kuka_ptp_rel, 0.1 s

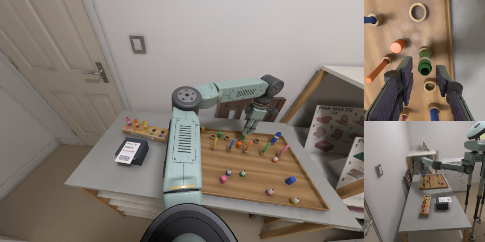R joints -13 104 92 81 76 90 31, 740 -281 113, 0 0 -100, 99 -16 0, 34. Torso joints 604. Base. Camera 239 11 580, 73 10 -67, 13 -99 0

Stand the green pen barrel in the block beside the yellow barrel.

PTP_REL {A1 -0.09, A2 -0.56, A3 0.53, A4 0.44, A5 0.49, A6 -0.66, A7 -0.20}
GRIP(28.0)
